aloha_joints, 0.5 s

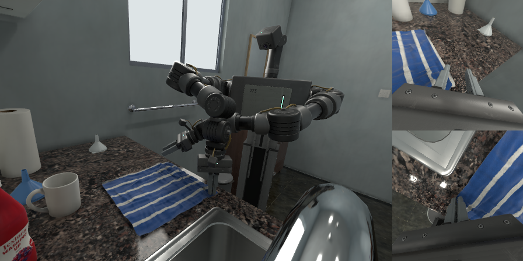R joints 101 9 -114 88 -64 7 -39, 569 -74 21, 9 5 -99, 48 -88 0, 3. L joints 80 -20 -100 80 -27 -40 -73, 472 -341 63, 45 -72 -53, -85 -53 0, 36. Torso joints 743. Camera 1088 99 396, -86 -41 -29, -45 89 7
[1.396, -0.352, -1.739, 1.390, -0.479, -0.696, -1.265, 0.33, 1.770, 0.154, -1.985, 1.532, -1.125, 0.131, -0.682, 0.03, 0.743]

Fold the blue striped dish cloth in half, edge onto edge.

[1.385, -0.360, -1.726, 1.400, -0.523, -0.757, -1.224, 0.33, 1.861, 0.288, -1.996, 1.559, -1.147, 0.152, -0.647, 0.20, 0.743]
